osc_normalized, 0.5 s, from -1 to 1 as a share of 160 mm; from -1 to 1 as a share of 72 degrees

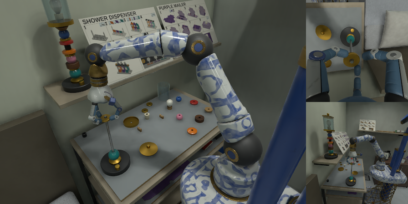R 488 256 281, -4 13 -99, 54 84 8, 39, tips 0 -31 133, 19 11 129, -25 16 133. Base. Camera -98 485 734, 65 -54 -54, -66 -75 -5

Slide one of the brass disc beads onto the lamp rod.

[-0.001, -0.001, -0.269, -0.218, -0.123, -0.013, 0.67, 0.000, 0.000, 0.000, 0.000, 0.000, 0.000, 0.000, 0.000, 0.000, 0.000, 0.000, 0.000]
